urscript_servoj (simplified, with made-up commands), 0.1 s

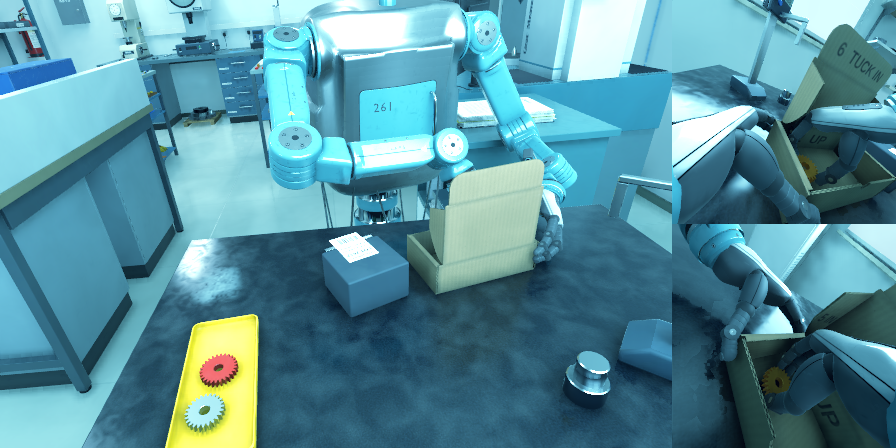R joints 72 17 -90 102 31 -67 60, 472 40 24, 0 0 -100, 84 54 -1, 39, tips 15 17 124, 21 71 126, 4 72 125. L joints 13 30 -23 104 77 -33 23, 476 84 41, -2 -91 -40, -100 3 0, 96, tips 15 22 117, 22 -118 118, 4 -114 120. Torso joints 246. Base. Camera 1023 -439 477, -84 25 -48, 32 94 -8
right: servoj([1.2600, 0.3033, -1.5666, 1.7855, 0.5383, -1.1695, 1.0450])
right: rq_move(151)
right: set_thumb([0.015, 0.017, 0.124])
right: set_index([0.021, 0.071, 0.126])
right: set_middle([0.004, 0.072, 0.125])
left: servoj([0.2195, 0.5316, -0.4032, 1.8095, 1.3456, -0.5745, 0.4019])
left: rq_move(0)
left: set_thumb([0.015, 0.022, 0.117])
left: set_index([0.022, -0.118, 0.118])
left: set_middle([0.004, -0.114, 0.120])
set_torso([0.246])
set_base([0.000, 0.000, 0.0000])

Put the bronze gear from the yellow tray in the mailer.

right: servoj([1.2469, 0.3011, -1.5759, 1.7701, 0.5212, -1.1518, 1.0485])
right: rq_move(190)
right: set_thumb([0.017, 0.034, 0.121])
right: set_index([0.020, 0.059, 0.123])
right: set_middle([0.004, 0.067, 0.124])
left: servoj([0.2197, 0.5322, -0.4030, 1.8090, 1.3472, -0.5751, 0.4014])
left: set_thumb([0.015, 0.021, 0.118])
left: set_index([0.022, -0.115, 0.119])
set_base([0.000, 0.000, -0.0001])
